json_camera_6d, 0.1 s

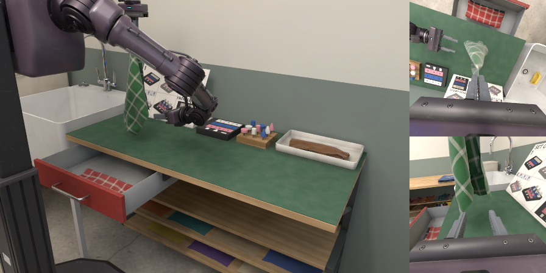R -182 -91 1384, -80 -5 60, 59 -29 75, 46. L -284 -404 1337, -3 92 38, -93 -16 32, 2. Base. Camera 1404, 2 -92 -38
{"right": {"position": [-0.182, -0.091, 1.384], "rotation": [-0.140, -0.955, -0.263, 0.590, -0.293, 0.752], "gripper": 0.046}, "left": {"position": [-0.284, -0.404, 1.337], "rotation": [-0.357, 0.349, -0.866, -0.934, -0.159, 0.321], "gripper": 0.002}, "base": [0.000, 0.000, 0.000]}

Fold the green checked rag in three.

{"right": {"position": [-0.182, -0.091, 1.384], "rotation": [-0.140, -0.955, -0.263, 0.590, -0.294, 0.752], "gripper": 0.046}, "left": {"position": [-0.283, -0.404, 1.337], "rotation": [-0.359, 0.348, -0.866, -0.933, -0.159, 0.322], "gripper": 0.000}, "base": [0.000, 0.000, 0.000]}
